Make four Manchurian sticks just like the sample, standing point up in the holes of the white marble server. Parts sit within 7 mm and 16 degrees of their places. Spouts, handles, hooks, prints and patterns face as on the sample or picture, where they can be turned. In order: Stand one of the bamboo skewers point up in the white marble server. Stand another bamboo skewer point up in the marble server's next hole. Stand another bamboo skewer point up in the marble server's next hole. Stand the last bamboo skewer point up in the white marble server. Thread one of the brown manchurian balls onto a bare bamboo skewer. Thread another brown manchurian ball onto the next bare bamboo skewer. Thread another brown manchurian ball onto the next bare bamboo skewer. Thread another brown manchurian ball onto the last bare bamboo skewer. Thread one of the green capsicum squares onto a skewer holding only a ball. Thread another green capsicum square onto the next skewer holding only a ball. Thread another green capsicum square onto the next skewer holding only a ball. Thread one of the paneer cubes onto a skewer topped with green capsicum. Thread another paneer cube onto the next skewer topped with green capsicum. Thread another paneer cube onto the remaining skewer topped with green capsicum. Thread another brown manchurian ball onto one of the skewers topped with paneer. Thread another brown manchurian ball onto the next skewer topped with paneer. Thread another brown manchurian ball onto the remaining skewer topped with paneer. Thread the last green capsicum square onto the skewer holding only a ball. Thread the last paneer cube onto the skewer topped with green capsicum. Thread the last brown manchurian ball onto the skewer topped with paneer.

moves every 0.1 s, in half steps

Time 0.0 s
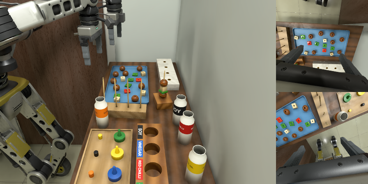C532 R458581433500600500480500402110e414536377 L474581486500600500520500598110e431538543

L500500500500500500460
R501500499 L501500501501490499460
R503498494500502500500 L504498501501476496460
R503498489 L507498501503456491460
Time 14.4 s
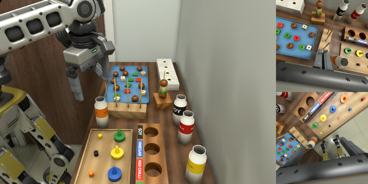C532 R469577371504600509453509412110e410538327 L471598428557582500500500400003e450543499

L558486587
L561498590
L559504591
L559506591
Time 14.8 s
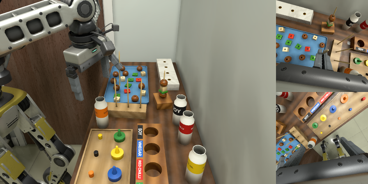C532 R470577371504600509453509412110e410538327 L484597447557582500500500400003e441547519

L559506591
L558506590e454516556
L558506590
L559504588
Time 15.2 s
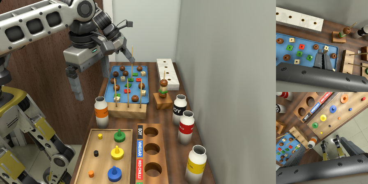C532 R470577371504600509453509412110e410538327 L497598467557582500500500400003e431551531

L559506591
L559506591
L558506590
L558504590
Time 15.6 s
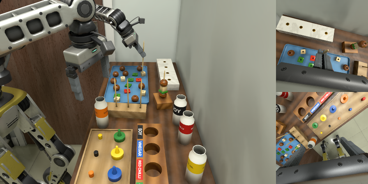C532 R470577371504600509453509412110e410538327 L510600487557582500500500400003e426555536

L559506588e492500506
L561504590
L559504591
L558506590
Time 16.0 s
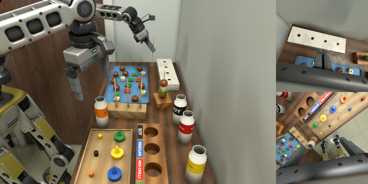C532 R470577371504600509453509412110e410538327 L523601507557582500500500400003e426556536

L559506588
L559506588
L555506584
L552504578
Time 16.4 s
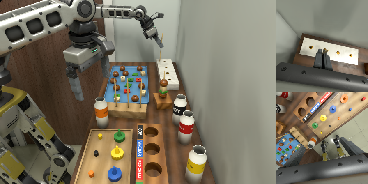C532 R470577371504600509453509412110e410538327 L536602526557582500500500400003e432557531

L542510563
L530518543
L517516522
hold
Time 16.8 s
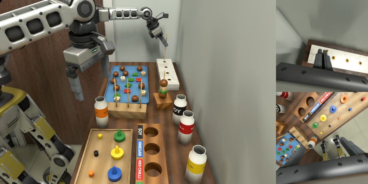C532 R470577371504600509453509412110e410538327 L543605537557582500500500400003e440560522

L501502501
L499500501
hold
L501506499
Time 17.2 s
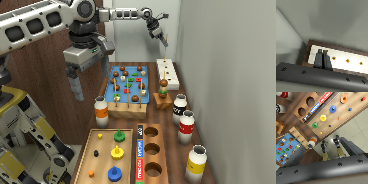C532 R470577371504600509453509412110e410538327 L543605537557582500500500400003e440560522

L503514497
L501522499
L500524500
L499518499
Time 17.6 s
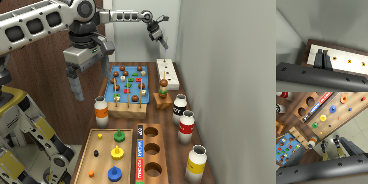C532 R470577371504600509453509412110e410538327 L543609537557582500500500400003e441562522

L500508500
hold
hold
L500512500
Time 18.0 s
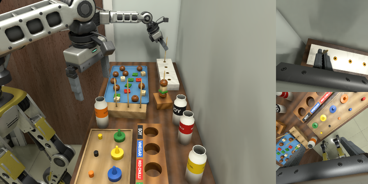C532 R470577371504600509453509412110e410538327 L543610537557582500500500400003e441562522

L500524500
L500526500
L500520500
hold
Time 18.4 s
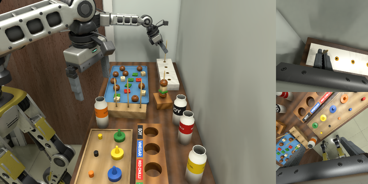C532 R470577371504600509453509412110e410538327 L543615537557582500500500400003e441564521

L500504500
hold
hold
L500502500500500500525
hold
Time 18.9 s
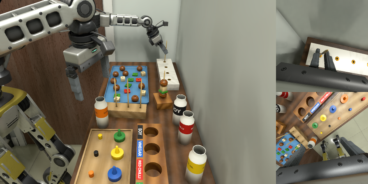C532 R470577371504600509453509412110e410538327 L543616537557582500500500400027e441564521

hold
hold
L489496500
L467494499
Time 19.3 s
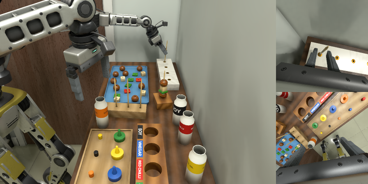C532 R470577371503600509453509412110e410538327 L541615537557582500500500400028e440564523

L445492491
L430494474500502500500
L427494452500506500500
Re500500500 L437496427499506501500e448488539
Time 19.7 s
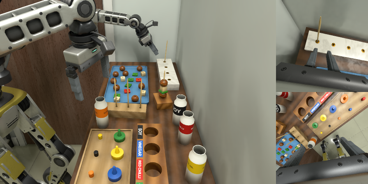C532 R470577371503600509453509412110e410538327 L526614529558582499498501400028e425561537

L445498410499506501500
L449498403499506501500
L449498403500506500500
L450496405500506500500
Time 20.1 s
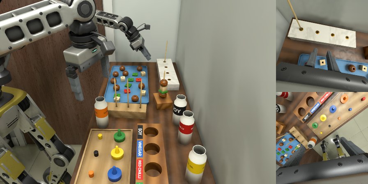C532 R470577371503600509453509412110e410538327 L515613509558582497494500400028e419560541

L449496403499508501500
L449498403499508501500
L449498406500506500500
L449498406500506500500e518492487
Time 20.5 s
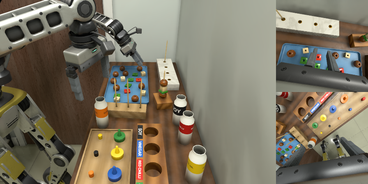C532 R470577371503600509453509412110e410538327 L504612488558582494489500401028e419560541

L450498405499506501500e527490484
L452498406499506501500e532492478
L449500406500506503500e539490471
L449498406500506500500e545490463
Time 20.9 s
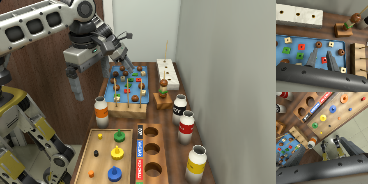C532 R470577371503600509453509412110e410538327 L493612467557582491485500401028e426558536

L449496406500506500500e547492460
L449496406500506500500e553490448
L449498406500506500500e556488440
L449500406499506501500e556490428
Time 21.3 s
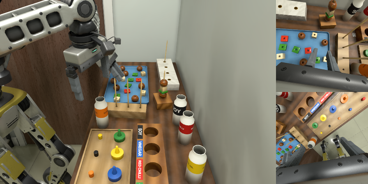C532 R470576371503600509453509412110e410538327 L481611446557582489480500402028e438556525

L451496407499506501500e553490426
L451498410500506500500e550492417
L456498419500504500500
L466498434500504500500
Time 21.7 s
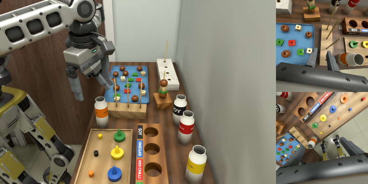C532 R470577371503600509453509412110e410538327 L471611428556582487477500403028e449554508

L477498455
L488500480
hold
L500500500
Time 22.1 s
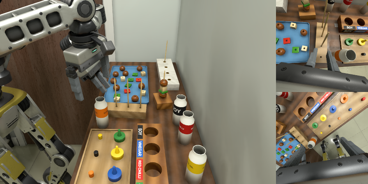C532 R470577371504600509453509412110e410538327 L469611424556582486476500403028e451554501

L500500500
L508508497
L530532495
L544546492
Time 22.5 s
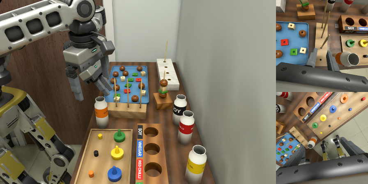C532 R469576371504600509453509412110e410538327 L473615423556582487476500403028e451556501

L547540489
L537526491e504506490
L518512495e501502496
Le500500500
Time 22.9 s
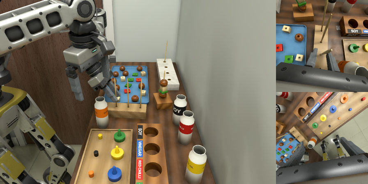C532 R469577371503600509453509412110e410537327 L479620421556582486476500403028e452559499

L501500501
hold
L500500500500500500472
hold
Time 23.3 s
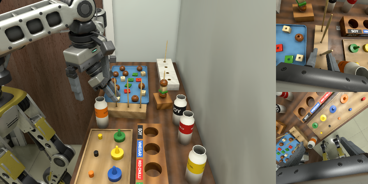C532 R470577371504600509453509412110e410538327 L480620421556582486476500403014e452559499

hold
hold
L500492500
L500472500
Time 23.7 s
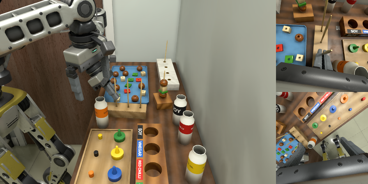C532 R470577371503600509453509412110e410538327 L480619421556582486476500403004e452558499

L501450501
L503428506
L513424521
L530442549
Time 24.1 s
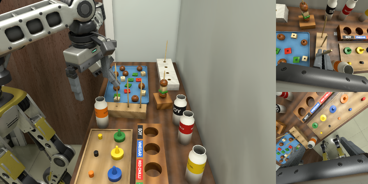C532 R470577371504600509453509412110e410538327 L482604425556582486476500403004e450552503

L548468571e467488571
L554488583e462496574
L555498584
L555504584
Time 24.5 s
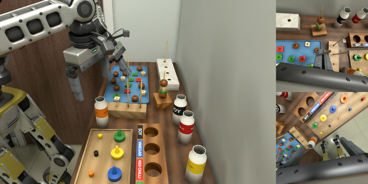C532 R470577371504600509453509412110e410538327 L493601443556582486476500403004e443552518

L555506584
L555508584
L555506584
L556506585
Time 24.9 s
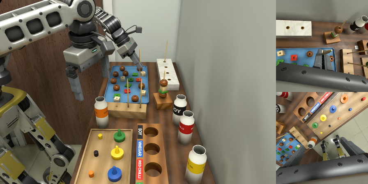C532 R470577371504600509453509412110e410538327 L506603461556582486476500403004e435555528

L555506584
L555506584e482504519
L555506584e483498514
L554506585
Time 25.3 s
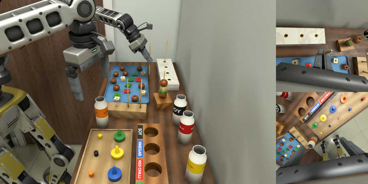C532 R469577371504600509453509412110e410537327 L518604480556582486476500403004e431556532

L555506587500500500500
L555504584
L555506584
L556506583
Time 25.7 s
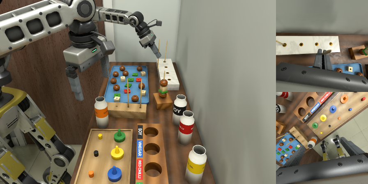C532 R470576371504600509453509412110e410538327 L530605499555582486476499403004e431558532

L554508583
L552506581
L545510571
L533516552
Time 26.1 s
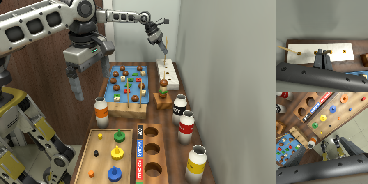C532 R470577371504600509453509412110e410538327 L540608515555582486476499403004e437561526

L520518534
L509510517
hold
hold
L501508499
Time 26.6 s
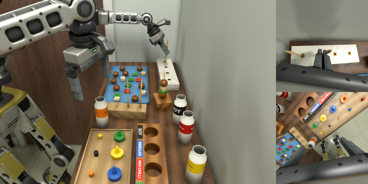C532 R470577371504600509453509412110e410538327 L542609518556582486476500403004e440562523

L503518500
L503524500
L500524500
L499514499
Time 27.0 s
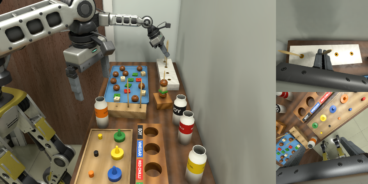C532 R469576371504600509453509412110e410538327 L543613518556582486476500403004e440564523

hold
hold
L501506499
L504502499
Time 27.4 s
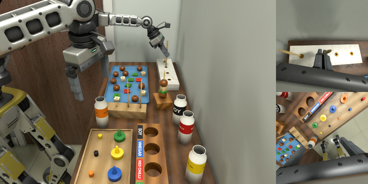C532 R469577371504600509453509412110e410538327 L543613518556582486476500403004e440564523

L501502501
L499502504
L494500503
L493500502
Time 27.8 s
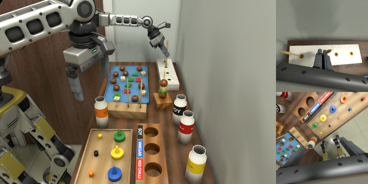C532 R470577371503600509453509412110e410538327 L542613518556582486476499403004e440564523

L497502497
L500502494
L504502496
L506502500
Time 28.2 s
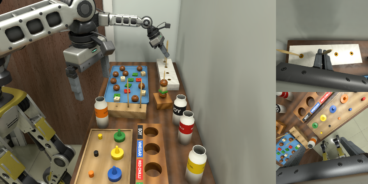C532 R470576371504600509453509412110e410538327 L543613517556582486476500403004e440564523

L503504503
L499506501
L496506501
hold
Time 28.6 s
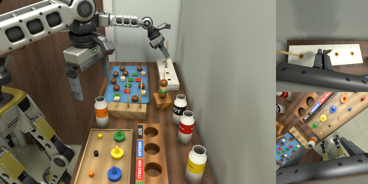C532 R470577371504600509453509412110e410538327 L543614518556582486476500403004e440564523

hold
hold
L500514500
L500526500
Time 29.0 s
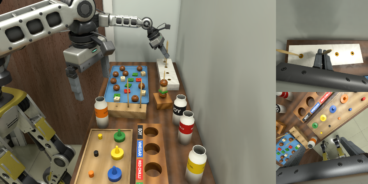C532 R470577371504600509453509412110e410538327 L542616518556582486476500403004e440565523

L500526500
L500518500
L500510500
L500504500
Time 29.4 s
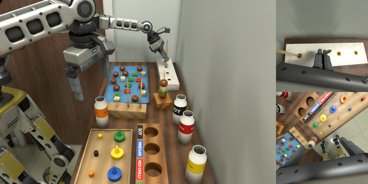C532 R470577371504600509453509412110e410538327 L542620518556582486476500403004e440567522

hold
hold
L500500500500500500524
hold
hold
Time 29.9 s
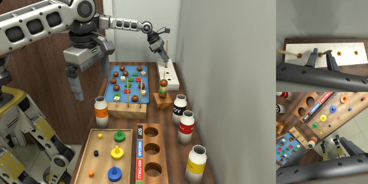C532 R470577371503600509453509412110e410538327 L542620518556582486476500403028e440567522

L500500500
L489498503
L468496508
L445492499e450480557
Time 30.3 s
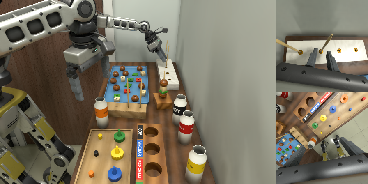C532 R470577371503600509453509412110e410538327 L538619518556582486476500403028e437566526

L426490478500502500500
L424490449500504500500
L435492420
L448492405499504501500
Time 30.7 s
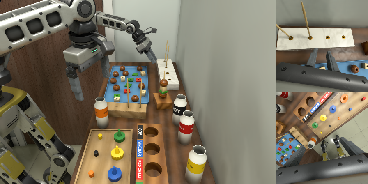C532 R470577371503600509453509412110e410537327 L523617506556582485474500403028e425562537

L452492400
L452490400500504500500
L450492402500504500500
L452494403499504501500e514492488
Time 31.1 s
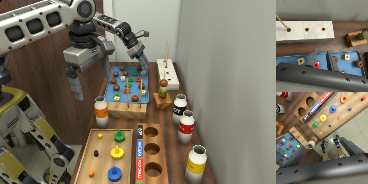C532 R470576371503600509453509412110e410537327 L512615484555582484471500404028e425562537

L453494402499504501500e520488483
L452492400500504500500
L452492403500504500500
L452492403499504501500
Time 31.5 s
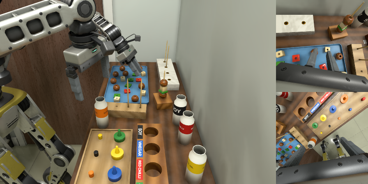C532 R470576371504600509453509412110e410538327 L501614463555582482469500405028e430560533

L452492403499504501500
L453492402500504500500
L452492403500504500500e547488443
L452492403
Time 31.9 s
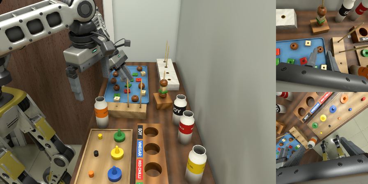C532 R470577371503600509453509412110e410538327 L491612441554582480466500406028e440559523

L455492406500504500500
L459494419
L467494437
L478498459499502501500
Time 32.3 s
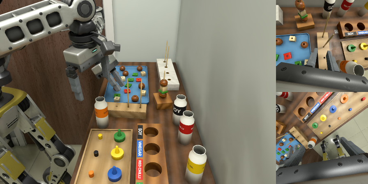C532 R470577371504600509453509412110e410538327 L483610425554582480465500406028e448558509

L493500482
L500500497
hold
hold
L520524494
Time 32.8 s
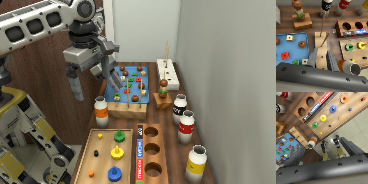C532 R470577371504600509453509412110e410538327 L482610424553582479464499407028e449558507

L539548485
L545548482e511514474
L541532484e511510477
L524514490
